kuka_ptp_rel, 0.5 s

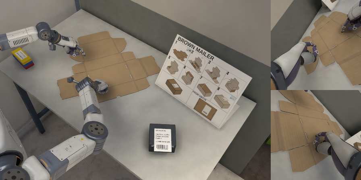R joints 63 -12 -93 56 36 -51 56, 559 222 9, 0 3 -100, 87 49 2, 0, tips 32 78 94, 29 110 121, 6 40 64, -10 38 59, -22 38 54. L joints 20 68 -23 91 73 -52 -7, 548 463 102, 1 1 -100, -97 25 -1, 0, tips 33 -78 94, 29 -110 121, 5 -40 64, -10 -38 59, -22 -38 55. Torso joints 727. Base. Camera 190 -648 1219, 36 51 -79, 82 -57 0

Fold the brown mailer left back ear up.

R: PTP_REL {A1 -0.03, A2 -0.18, A3 0.05, A4 -0.36, A5 0.10, A6 0.07, A7 -0.21}
L: PTP_REL {A1 -27.23, A2 19.35, A3 3.08, A4 8.40, A5 14.12, A6 25.11, A7 -0.20}
